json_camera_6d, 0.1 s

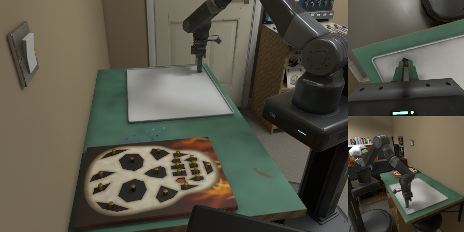R 128 -239 1477, 1 86 51, -1 51 -86, 11. Base. Camera 571, 0 -86 -51
{"arm": {"position": [0.128, -0.239, 1.477], "rotation": [1.000, 0.000, -0.013, -0.011, 0.506, -0.862], "gripper": 0.011}, "base": [0.000, 0.000, 0.000]}

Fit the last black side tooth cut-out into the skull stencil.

{"arm": {"position": [0.128, -0.244, 1.473], "rotation": [1.000, 0.000, -0.013, -0.011, 0.506, -0.862], "gripper": 0.000}, "base": [0.000, 0.000, 0.000]}
